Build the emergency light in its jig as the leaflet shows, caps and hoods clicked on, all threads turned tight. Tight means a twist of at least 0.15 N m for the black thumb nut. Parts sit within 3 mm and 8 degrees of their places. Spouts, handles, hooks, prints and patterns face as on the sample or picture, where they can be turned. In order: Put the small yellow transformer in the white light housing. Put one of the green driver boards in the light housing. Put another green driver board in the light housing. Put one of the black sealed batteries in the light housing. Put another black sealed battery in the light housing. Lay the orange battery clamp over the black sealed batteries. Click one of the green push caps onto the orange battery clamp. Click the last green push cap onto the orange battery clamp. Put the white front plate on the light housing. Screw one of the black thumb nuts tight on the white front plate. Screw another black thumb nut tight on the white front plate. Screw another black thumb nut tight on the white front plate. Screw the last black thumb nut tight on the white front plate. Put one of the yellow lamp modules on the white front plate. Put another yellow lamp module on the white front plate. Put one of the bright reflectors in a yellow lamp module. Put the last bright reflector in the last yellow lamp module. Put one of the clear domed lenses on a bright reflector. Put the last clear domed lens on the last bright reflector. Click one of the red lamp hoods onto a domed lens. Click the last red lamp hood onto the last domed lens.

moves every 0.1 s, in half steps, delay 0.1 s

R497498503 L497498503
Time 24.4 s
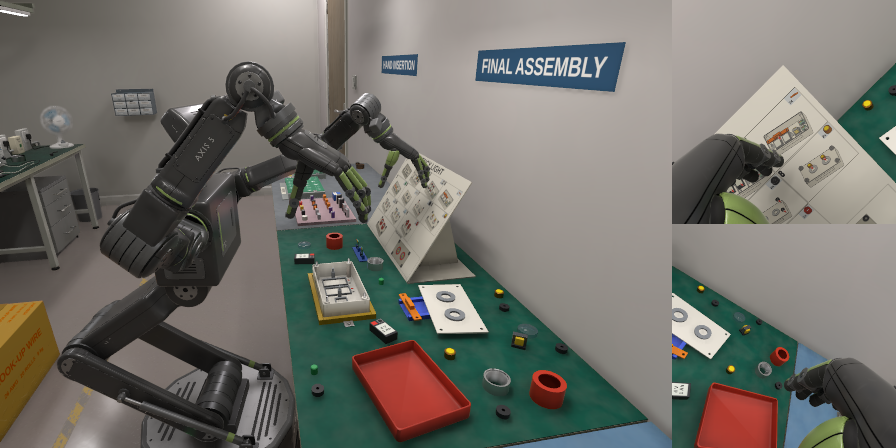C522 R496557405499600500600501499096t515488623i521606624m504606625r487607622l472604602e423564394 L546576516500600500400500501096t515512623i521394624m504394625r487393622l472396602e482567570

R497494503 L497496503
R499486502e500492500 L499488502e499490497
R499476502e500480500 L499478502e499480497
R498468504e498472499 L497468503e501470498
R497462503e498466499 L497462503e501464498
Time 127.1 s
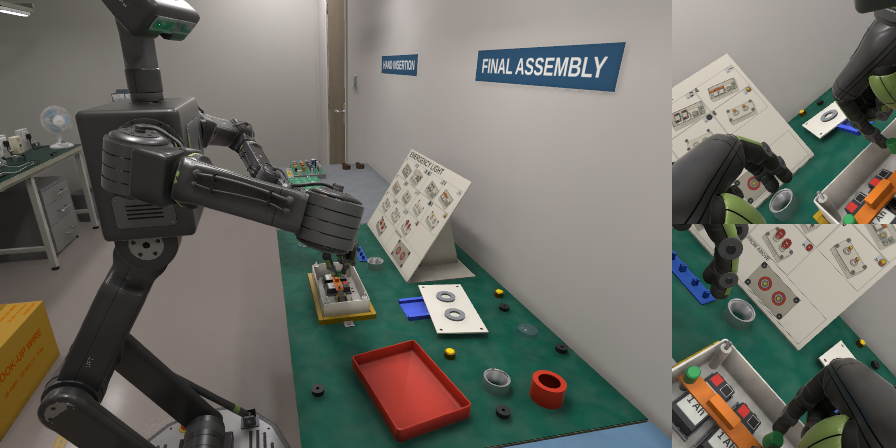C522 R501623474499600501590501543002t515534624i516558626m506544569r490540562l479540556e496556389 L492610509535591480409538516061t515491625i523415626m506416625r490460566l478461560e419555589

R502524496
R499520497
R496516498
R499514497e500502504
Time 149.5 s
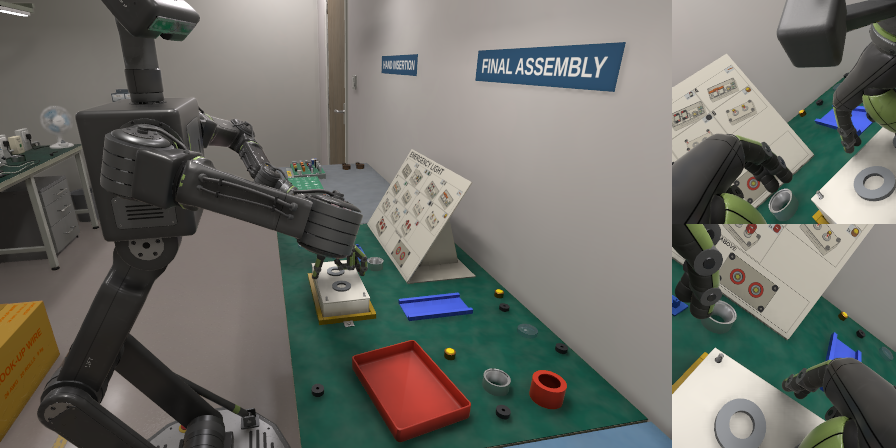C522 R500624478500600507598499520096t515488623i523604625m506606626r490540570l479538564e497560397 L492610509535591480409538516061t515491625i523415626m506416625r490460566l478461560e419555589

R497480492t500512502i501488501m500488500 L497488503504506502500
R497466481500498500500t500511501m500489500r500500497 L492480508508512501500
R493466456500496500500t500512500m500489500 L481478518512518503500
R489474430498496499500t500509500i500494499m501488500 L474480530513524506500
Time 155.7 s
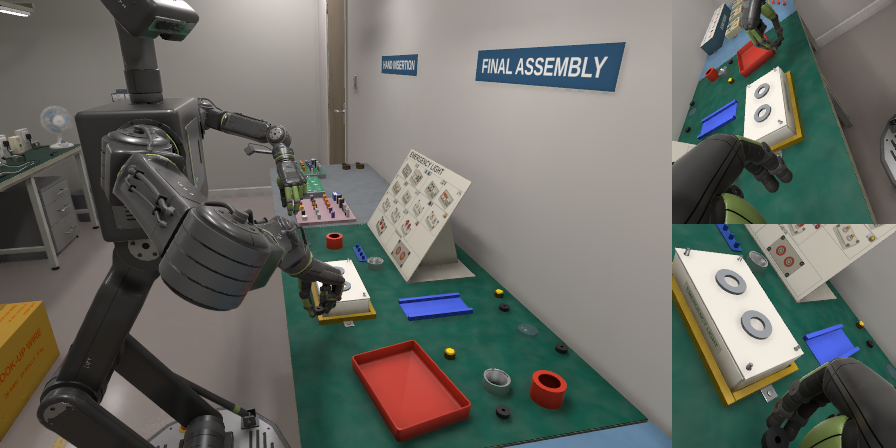C522 R489620438499600500572501570015t515529624i524560626m506559625r490540558l479541553e474547347 L464602545501600500458501591061t515491625i523415626m506416625r490460566l478461560e388538592

R487490606501476498500i499493498r499501499e583512595
R493490606502476501500r499501499l500501499
R494488609502476501500m500496498l500501499
R493490608500476500500t502513496i499492497m500495498r500502499
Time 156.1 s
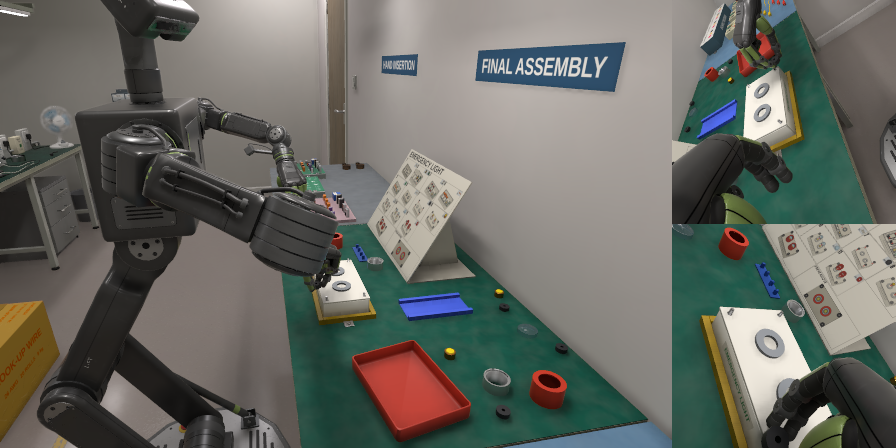C522 R487618461499600500558501581015t515530624i524560626m506559625r490541557l478542551e490549368 L464602545501600500458501591061t515491625i523415626m506416625r490460566l478461560e388538592

R492490605501476498500e546498605
R494488604503476499500t502514496e536490603
R493490602502478501500e529486600
R495494593502480501500
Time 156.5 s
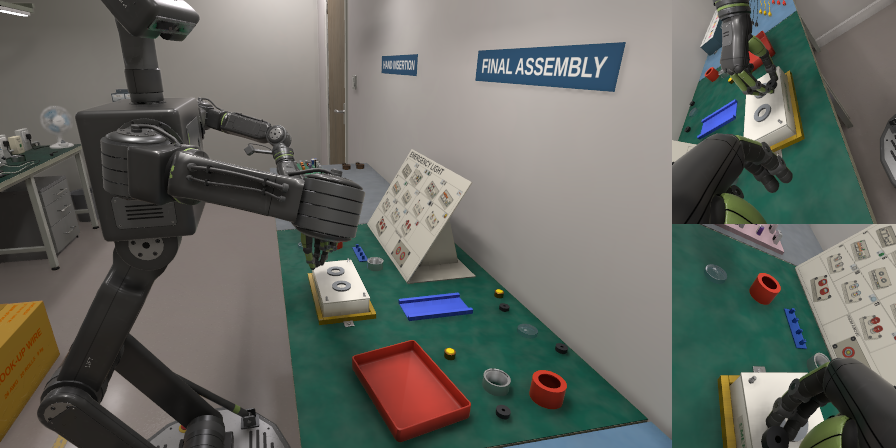C522 R486616484499600499543501590014t515530624i524560625m506559625r490543556l478542551e498547391 L464602545501600500458501591061t515491625i523415626m506416625r490460566l478461560e387538592

R494500574501482498500
R496504550501486498500
R498504525
R499500506502498501500
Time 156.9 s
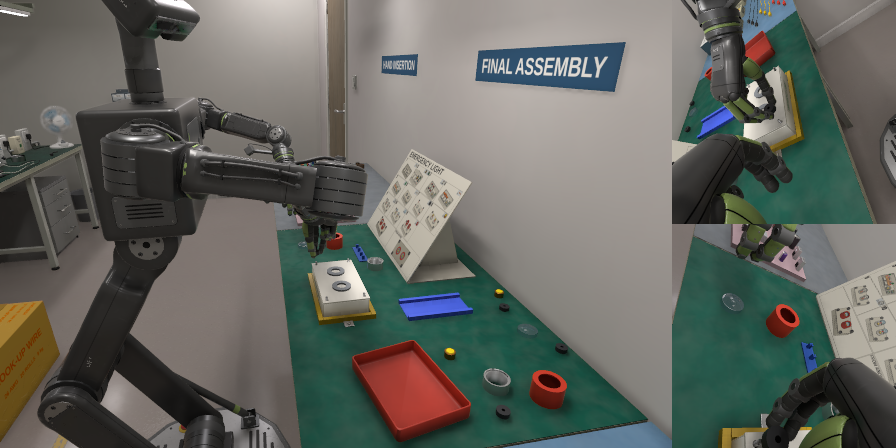C522 R485617496500600499534501594014t515530624i524560625m506559625r490543556l478542551e500547403 L464602545501600499458501591061t515491625i523415626m506416625r490460566l478461560e387538592

hold
hold
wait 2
R497498497
R496498494
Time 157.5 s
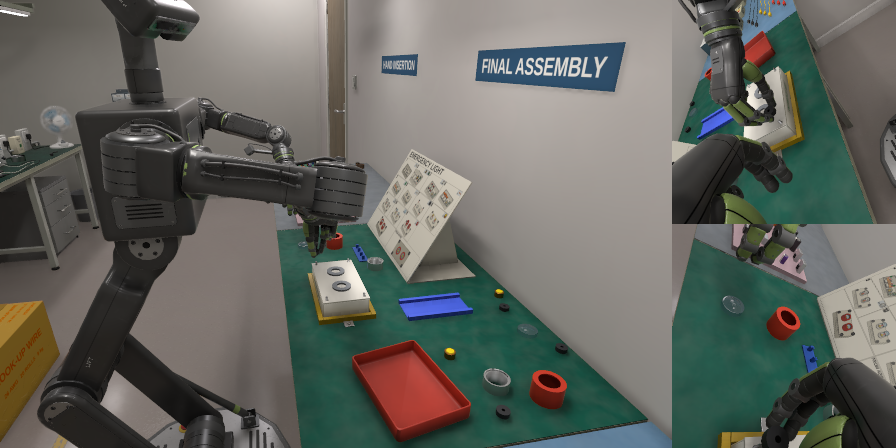C522 R485617496499600500533501594014t515530624i524560625m506559625r490543556l478542551e500547402 L464602545501600499458501591061t515491625i523415626m506416625r490460566l478461560e387538592

Ri498491497
hold
hold
R500512500
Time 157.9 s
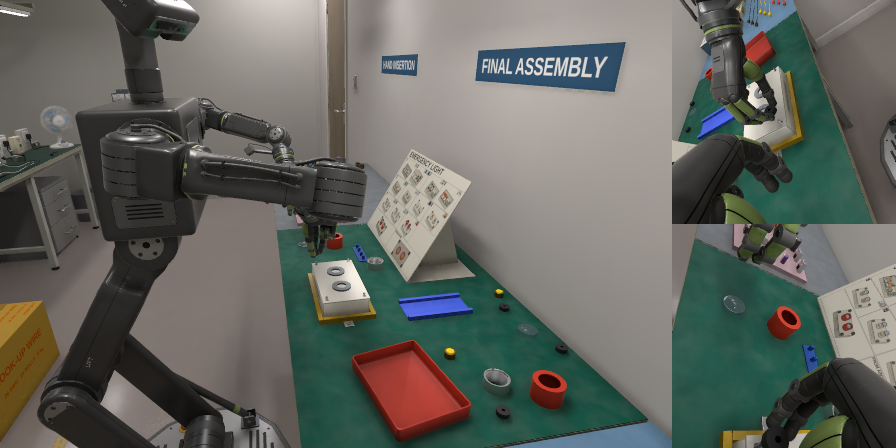C522 R485617496499600500533501594014t515530624i524560625m506559625r490543556l478542551e500548402 L464602545501600499458501591061t515491625i523415626m506416625r490460566l478461560e387538592

R501522503
R502524501
R501518498503502499500
R497510497503516499500
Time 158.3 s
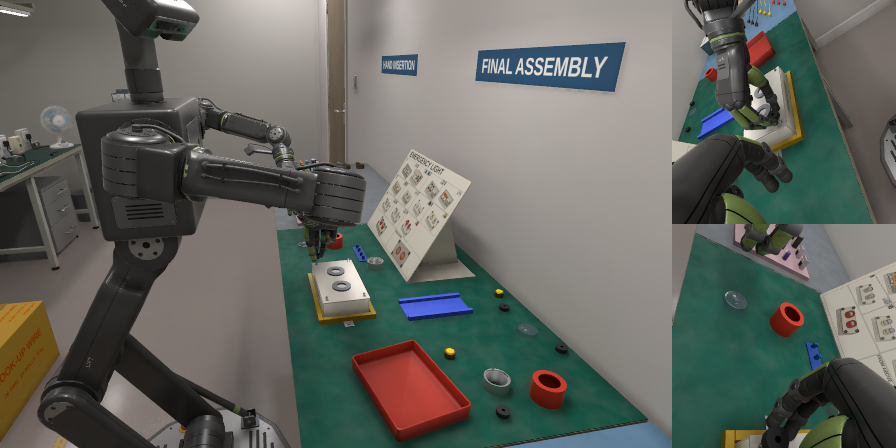C522 R485622497499600500533500594014t515530624i524560625m506559625r490543556l478542551e499552402 L464602545501600499458501591061t515491625i523415626m506416625r490460566l478461560e387538592

R497502497500530500500
R498500499500536500500e495524517
R500500500500538500500
R501498498500538500500
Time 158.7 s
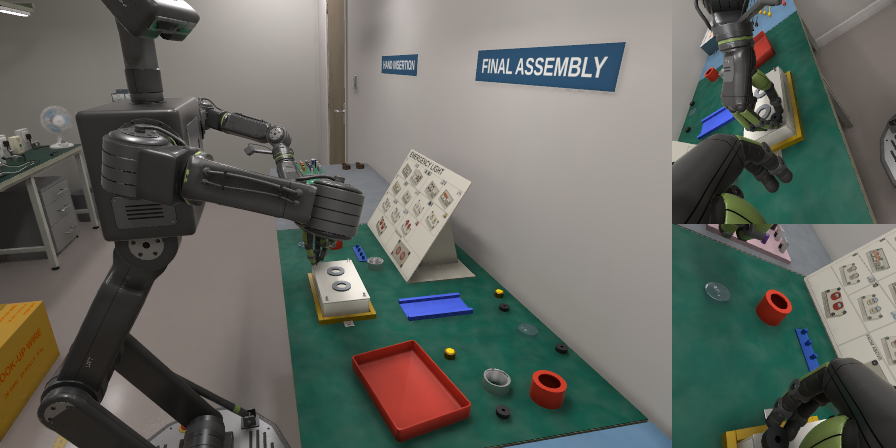C522 R485623497499600501553500585014t515530624i524560625m506559625r490543556l478542551e498557405 L464602545501600499458501591061t515491625i523415626m506416625r490460566l478461560e387538592

R500500496500536500500
R501500494501536498500
R498500495501538498500e493520527
R497500497498538499500
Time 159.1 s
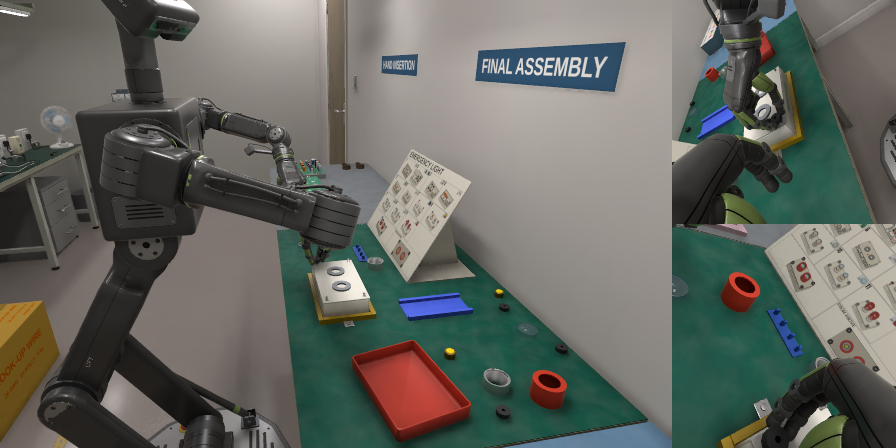C522 R486623496500600501574499567014t515530624i524560625m506559625r490543556l478542551e496562409 L464602545501600499458501591061t515491625i523415626m506416625r490460566l478461560e387538592

R497502497498536499500
R499504497500536500500
R499504497500534500500
R497502497500522500500
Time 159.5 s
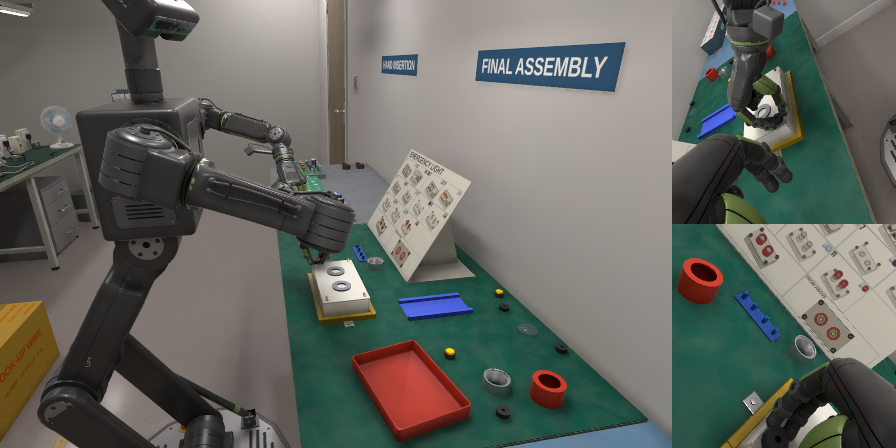C522 R486624496500600501590500544014t515530624i524560625m506559625r490543556l478542551e494567415 L464602545501600499458501591061t515491625i523415626m506416625r490460566l478461560e388538592

hold
hold
R501500498t502510498i498493498m500497499
Rt501503499i499498499m500499499
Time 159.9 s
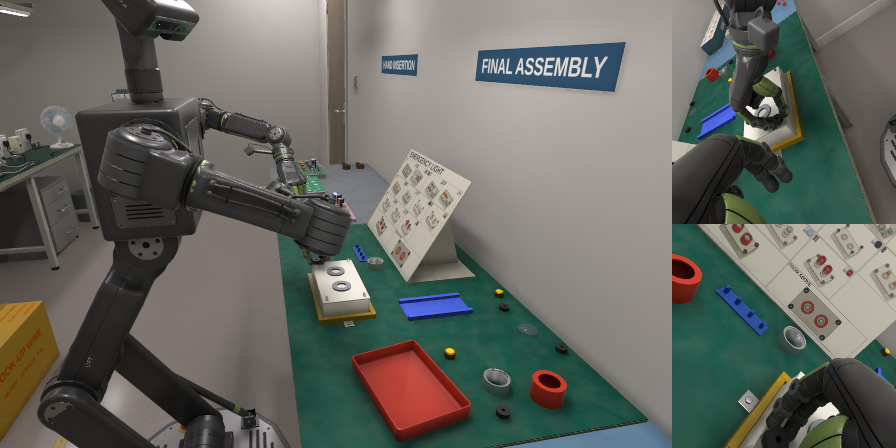C522 R486624496500600501593500538014t514530624i524560625m506559625r490543556l478542551e493568416 L464602545501600499458501591061t515491625i523415626m506416625r490460566l478461560e388538592

R503498499t500499500i500501500m500501500
R504498500500498500500t500498500i501504500m500504500
R502496501503486493500t500496499i501506500m500506500e506486496
R500496504506474485500t500491499i500512500m500512500r500498503l501498502
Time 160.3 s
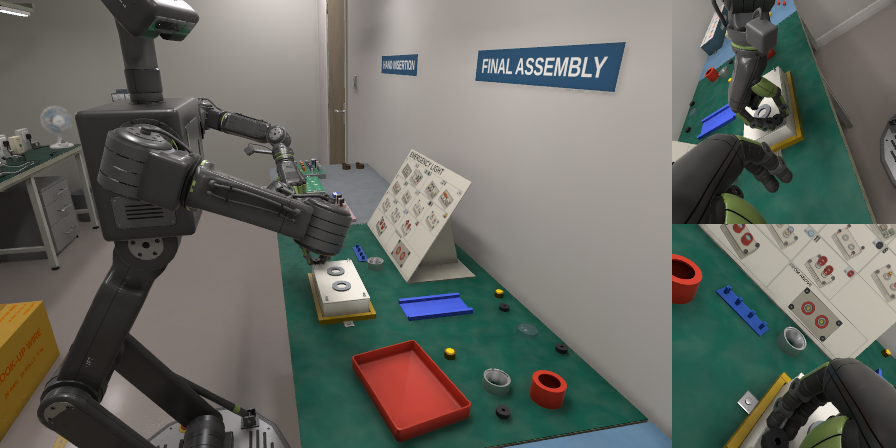C522 R486624497500600501592499540020t514526624i524562625m506561625r490543556l478542551e494567415 L464602545501600499458501591061t515491625i523415626m506416625r490460566l478461560e388538592

R499496522505468489500t501491500r500498506l500499503
R499496537502466496500t501493500i499506500m500507501r500500505l501498506
R513496540500466500500t501498500r500500503l500499503
R527498529500468500500t500502500r500500502l501498503
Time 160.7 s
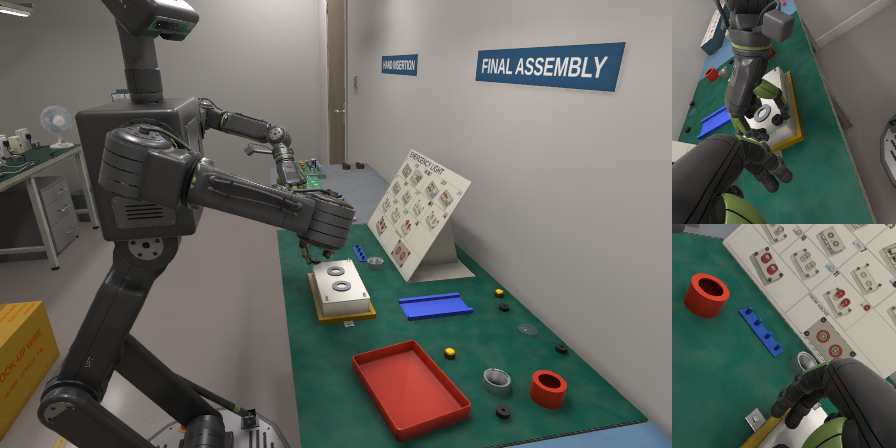C522 R487624502506600504580493560041t515516624i524572625m506572625r490542561l479540555e495563415 L464602545501600499458501591061t515491625i523415626m506416625r490460566l478461560e388538592

R536498502502468501500r500500502l500499503e513470471
R534498476503468499500t499506500r500500502
R514498458501468498500t495506500r500500502
R486502451498468499500t490499501l500500501
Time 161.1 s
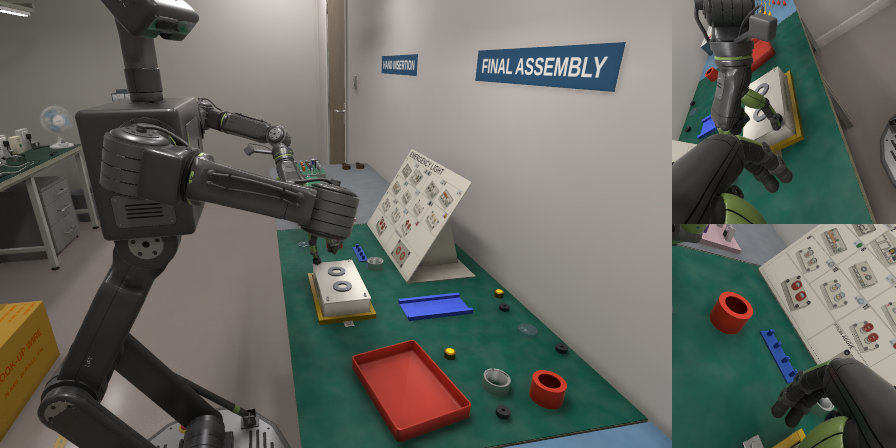C522 R493623504505600506563492577032t522525623i523572625m506572626r490541564l478539559e498557407 L464602545501600499458501591061t515491625i523415626m506416625r490460566l478461560e388538592

R463504464499466502500t491493501r500499501
R449504487501466503500t496489502r500499501
R451500512502466501500t499491501e505482513
R464498532500468500500t502493501r500500501e507476534
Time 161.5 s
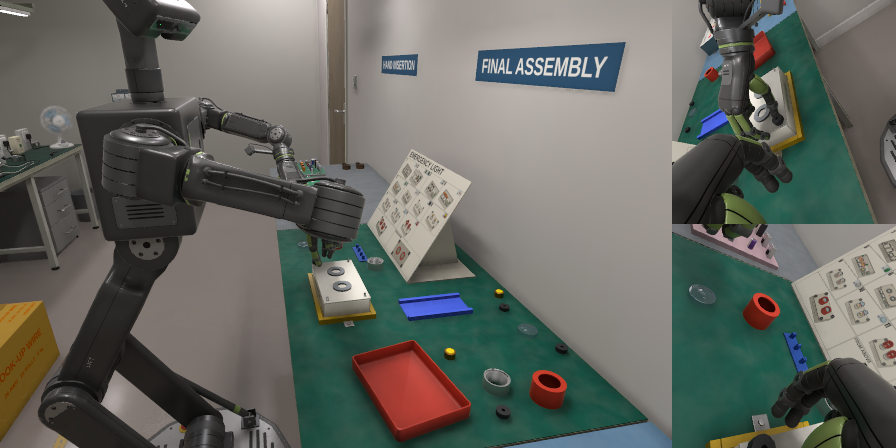C522 R486624498502600507543493590037t510520624i523572625m506572626r490540565l478539559e499554403 L464602544501600500458501591061t515491625i523415626m506416625r490460566l478461560e387538592

R486498542498468499500t504497500
R507498540500468500500t505501500
R528498521500468500500t504504500
R540498498500468500500t501507499e506444511
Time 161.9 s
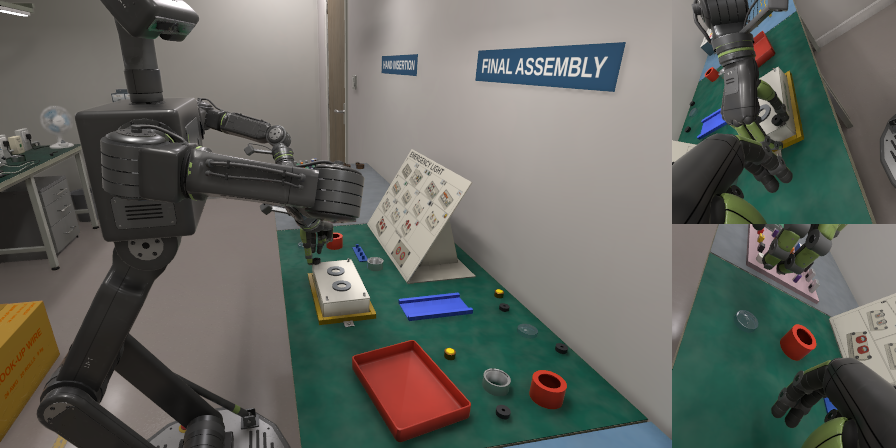C522 R483624507501600507519493598045t517512625i523572625m506572626r490540566l478539559e500547412 L464602545501600499458501591061t515491625i523415626m506416625r490460566l478461560e388538592

R534498471501468498500t495507499e505448493
R521500452501468498500e505448485
R494504447500468500500t489493501e504458486
R472504453500468500500t491484503e500466496 Le500496500
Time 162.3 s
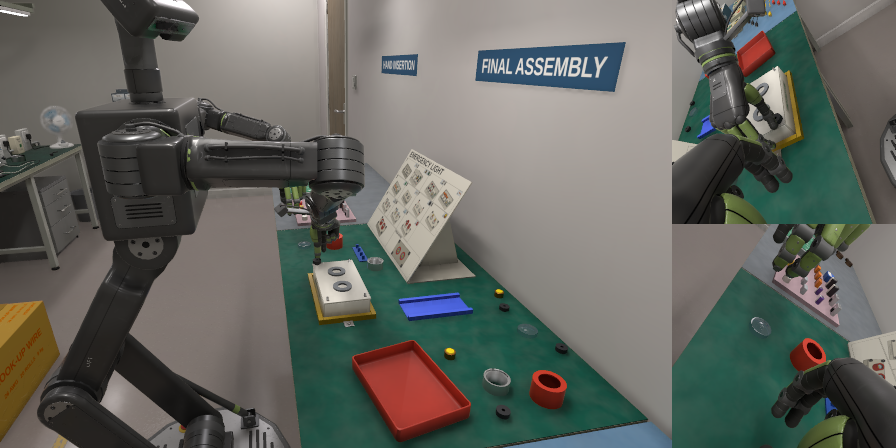C522 R488623503499600508495492600022t517535621i523572625m506572626r490540566l478539559e501536410 L464602545501600499458501591061t515491625i523415626m506416625r490460566l478461560e388538592

R454504476499466502500t497480503e500484511 Le500498500
R448506499497466501500t504482503e500518515
R457502523498468499500t507489501e499550513
R476500535500468500500t508497501
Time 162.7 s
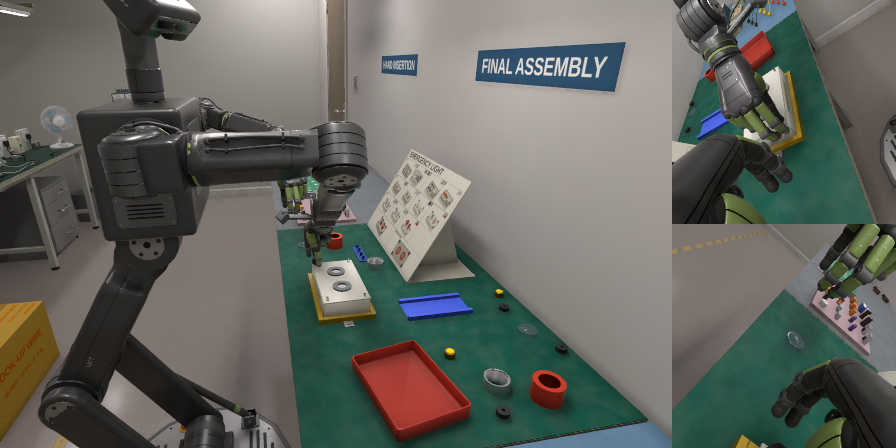C522 R481624500498600507472493596046t508512624i523572625m506572626r490540566l478539559e500538411 L464602544501600500458501591061t515491625i523415626m506416625r490460566l478461560e387538592

R507500534499468502500t507503500
R531498520500466500500t503510500
R539498495502466501500t496514500
R538498473503466499500t488516500
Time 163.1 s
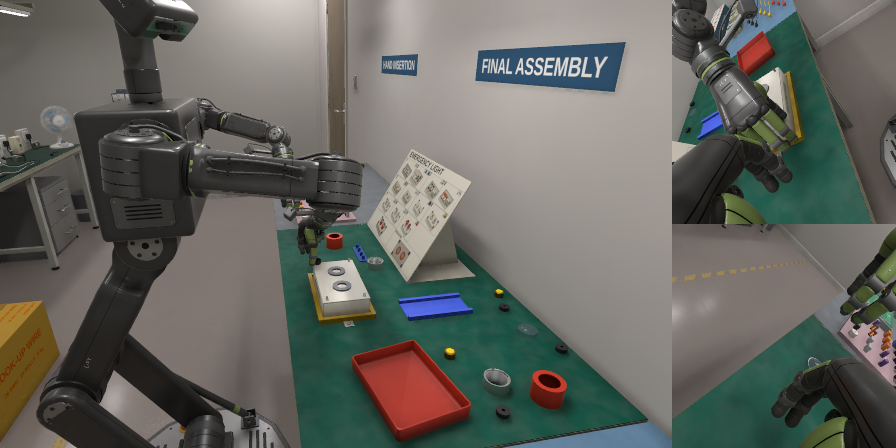C522 R481624505495600505450493586051t531506624i523572625m506572626r490540566l478539559e499551412 L463602545501600500458501591061t515491625i523415626m506416625r490460566l478461560e388538592

R524498460503466499500t484515500
R502498460502468501500t485516499
R493498471500480500500t490512498
Rt493507499
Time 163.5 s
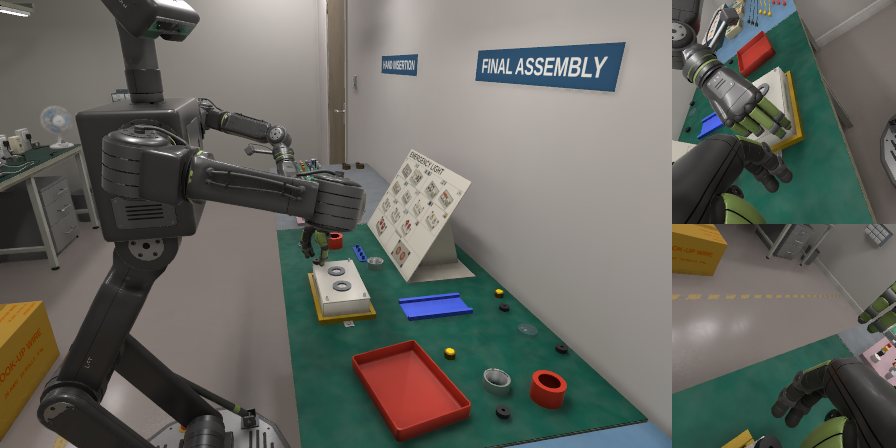C522 R484624498493600505432492573035t515522624i523572625m506572626r490540566l478539559e498555408 L464602545501600499458501591061t515491625i523415626m506416625r490460566l478461560e387538592

hold
Rt499502500
R496498498t501501500
R480498500501498498500t502500500e501494507
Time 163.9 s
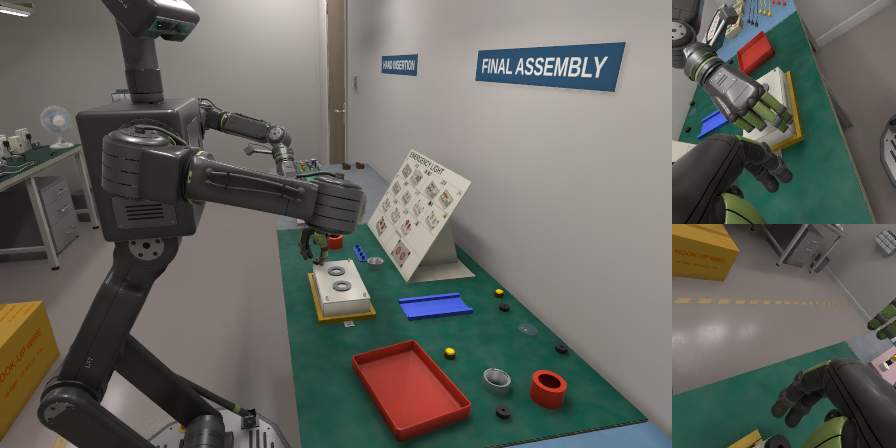C522 R484624497494600505431492572033t510524624i523572625m506572626r490540566l478539559e498555408 L464602545501600499458501591061t515491625i523415626m506416625r490460566l478461560e387538592

R462498503503494499500t503499500e501492507
R455498518502494501500t504500500
R462500534500496500500t504504499
R492500544500494500500t501508499
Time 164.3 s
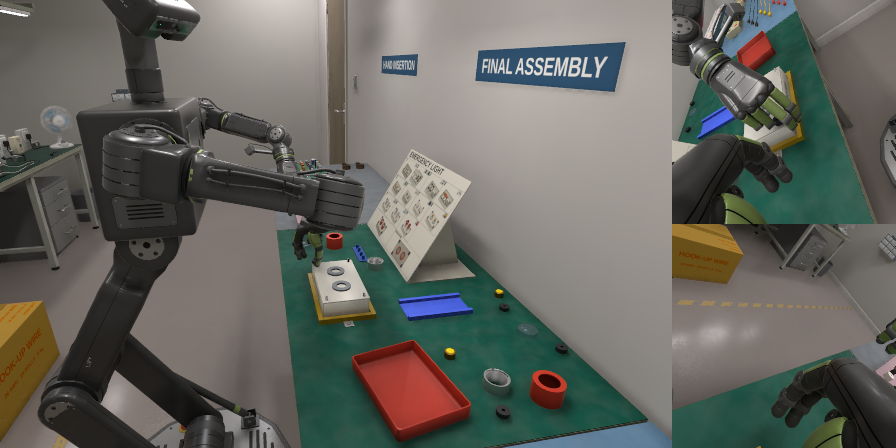C522 R478624499494600505429492570043t517515625i523572625m506572626r490540566l478539559e498554412 L464602545501600500458501591061t515491625i523415626m506416625r490460566l478461560e387538592

R523498543t497508499
R542498514500494500500t495504500
R545500480500494500500t496500500
R527500457502496501500t499498501
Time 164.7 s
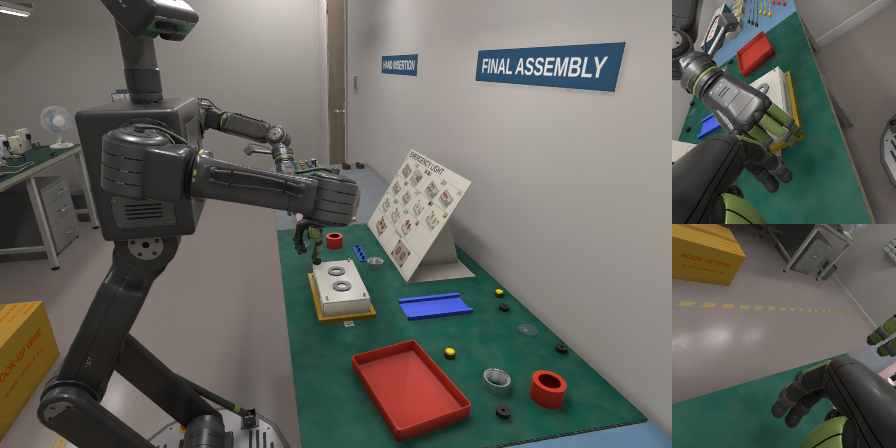C522 R482624505494600504426492567032t515525624i523572625m506572626r490540566l478539559e497556417 L464602545501600499458501591061t515491625i523415626m506416625r490460566l478461560e388538592

R500498450501496498500t500497501e506494466
R474498460501494498500t502495501e506488472
R456498481500494500500
R450498509499496502500t506500500
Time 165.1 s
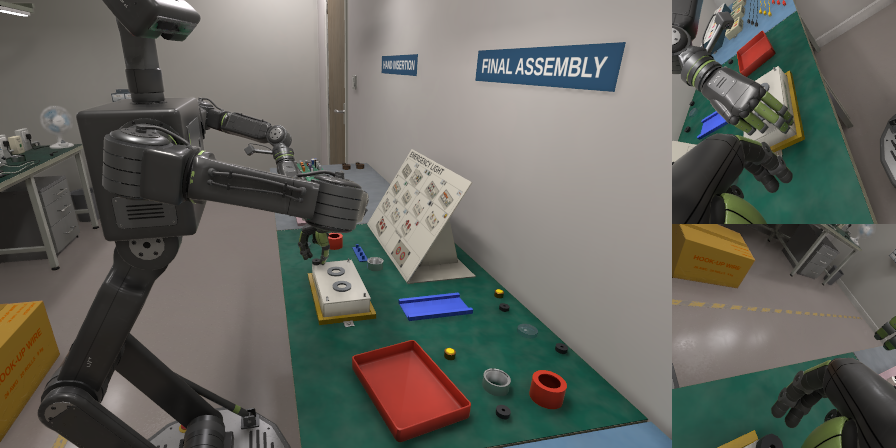C522 R482624497494600506424492564039t511518625i523572625m506572626r490540566l478539559e498555410 L464602545501600500458501591061t515491625i523415626m506416625r490460566l478461560e387538592

R458500532499494502500t505505500
R487500545500494500500t503507500
R518498545500496500500t498508499
R540498519500496500500t495504499
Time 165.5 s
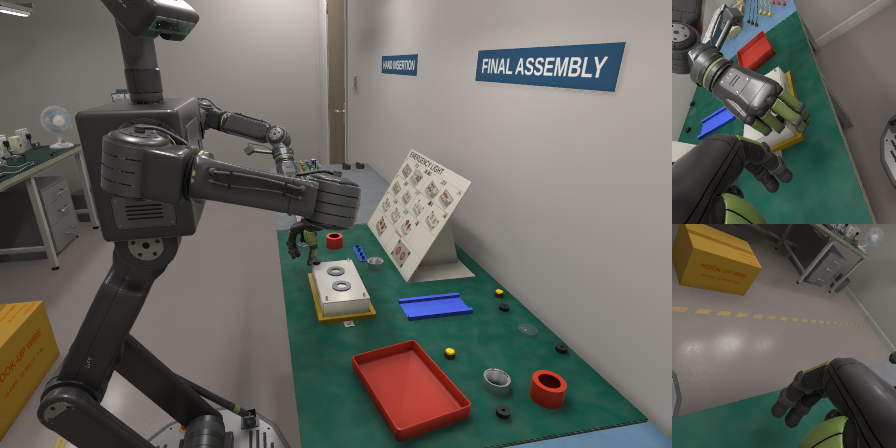C522 R477624503494600504421492561035t522522625i523572625m506572626r490540566l478539559e497557419 L463602545501600499458501591061t515491625i523415626m506416625r490460566l478461560e387538592

R545498487502494501500t494500500
R530498461502494501500t496497500e505496478
R506498450501496498500t498494501
R478498460501496498500t500494501
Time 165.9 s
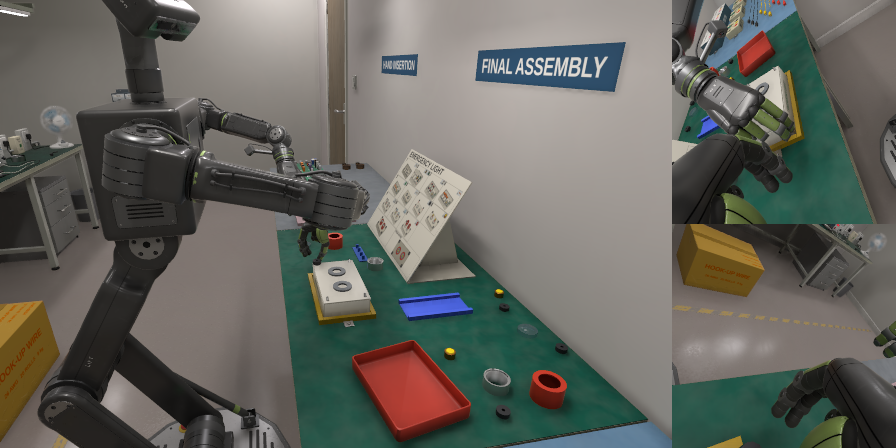C522 R485624501493600505419492558031t512526623i523572625m506572626r490540566l478539559e498556415 L464602545501600499458501591061t515491625i523415626m506416625r490460566l478461560e388538592

R456500477500494500500t503495501
R448498504499494502500t504499501
R453498528499494502500t505503500
R483498545500494500500t503507500
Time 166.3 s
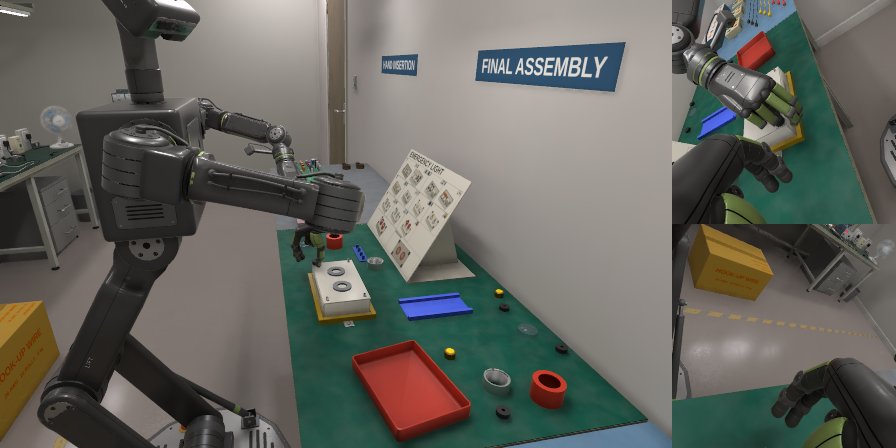C522 R478624497493600504417492555046t514512625i523572625m506572626r490540566l478539559e498556414 L464602545501600500458501591061t515491625i523415626m506416625r490460566l478461560e387538592

R509498550500494500500t500513499
R536498528t494514499e492502538
R545498502504494500500t486515499e498498510
R537498479505492498500t479512499
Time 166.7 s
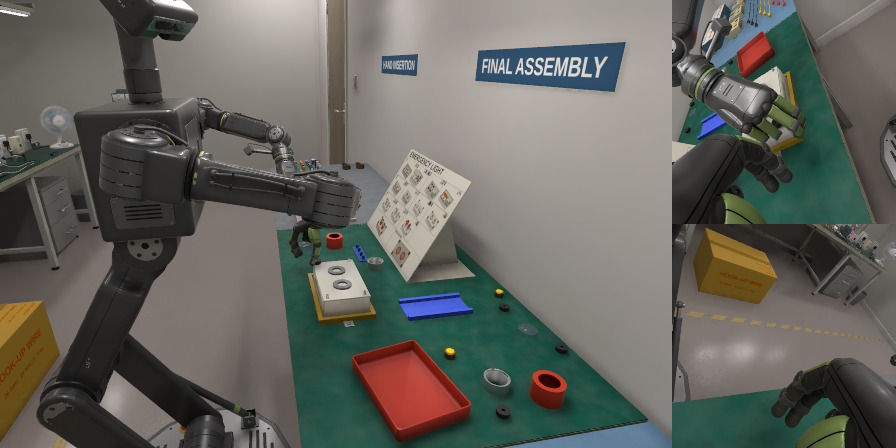C522 R480624502492600502416493553036t535521624i523572625m506572626r490540566l478539559e496557420 L463602545501600500458501591061t515491625i523415626m506416625r490460566l478461560e388538592

R524498469t476504499
R516498479503496499500t476497500
Rt478492500
Rt478492500
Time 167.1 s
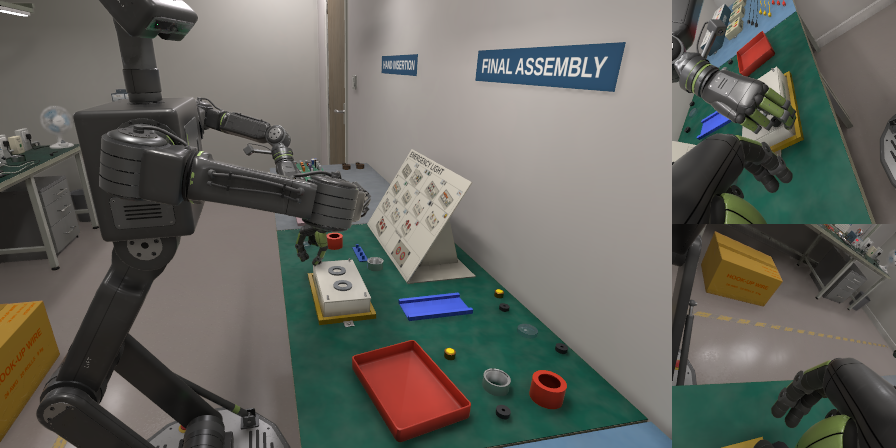C522 R484624497493600503414492550028t522529623i523572625m506572626r490540566l478539559e497557416 L463602545501600499458501591061t515491625i523415626m506416625r490460566l478461560e387538592

Rt484496499
hold
Rt508498502
R496496494t512499502
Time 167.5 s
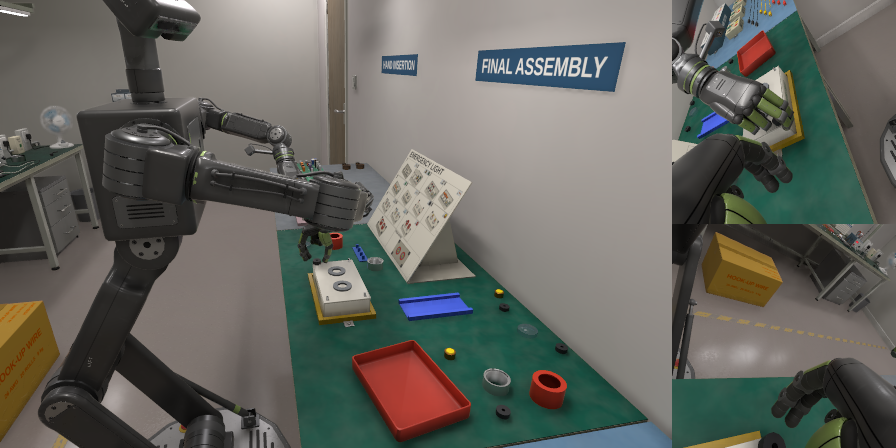C522 R484624498493600504414492550035t502522622i523572625m506572626r490540566l478539559e497557416 L464602545501600499458501591061t515491625i523415626m506416625r490460566l478461560e387538592

R496496494t511499501
R497496497t506500500
Rt504500500
Rt502500500
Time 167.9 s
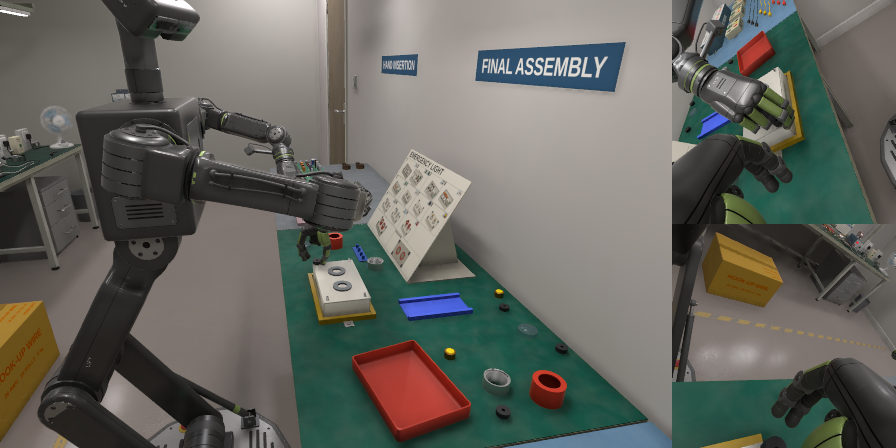C522 R484624497493600504414492550036t514521624i523572625m506572626r490540566l478539559e497557416 L464602545501600499458501591061t515491625i523415626m506416625r490460566l478461560e387538592

hold
R502500496498500495500t500505500i500496500m500495500
R509504495494500489500
R511504494492500488500i500496500m500494500
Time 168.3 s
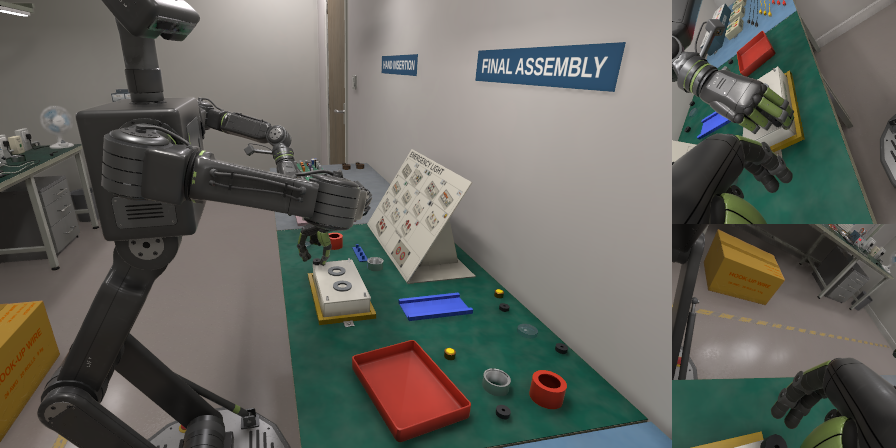C522 R485624497497600502413496550030t515524624i523569625m506569626r490540566l478539559e498556416 L464602545501600499458501591061t515491625i523415626m506416625r490460566l478461560e387538592

R506502496t500504500i500496500m500494500
R501500498499500497500i500496500m500494500
Rt500504500i500496500m500494500
Rt500504500i500495500m500494499
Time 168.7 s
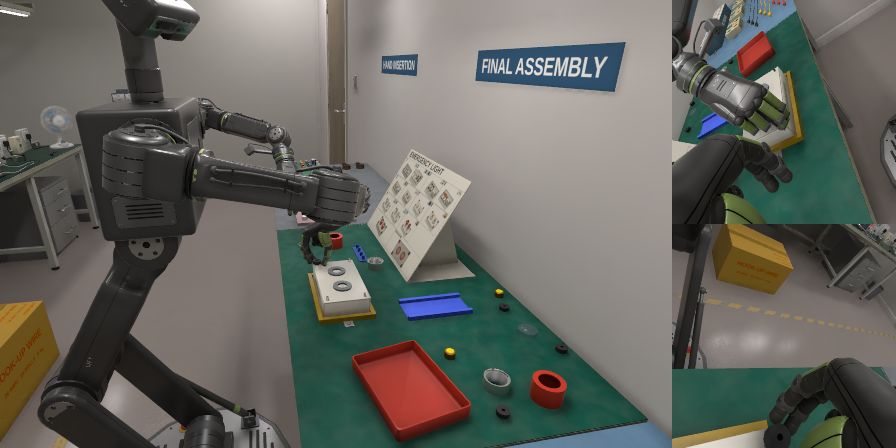C522 R486625497500600499413500550022t515527624i523565625m506563626r490540566l478539559e498555417 L464602545501600499458501591061t515491625i523415626m506416625r490460566l478461560e387538592

Rt500504500i500495500m500500499
Rt500504500i500499500
R499498497500502500500t500505500i500501500
R499498497500508500500t500505499i499496499m500495499
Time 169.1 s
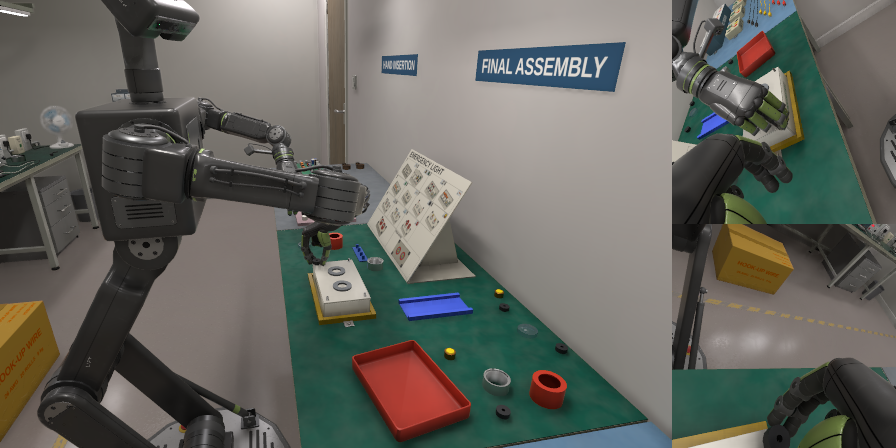C522 R486625497500600499414500550018t515531625i524564626m506563625r490540566l478539559e498554417 L464602545501600499458501591061t515491625i523415626m506416625r490460566l478461560e387538592

R497498497500516500500t501513496i499490497m500490497r500500497l501501498
R497500497500534500500t502522491i498485495m499486494e505490474
R499500497500556500500t502517494i499490497m499491496r500500497l501501497
R500498496501570498500t503517494r500500497e509470458
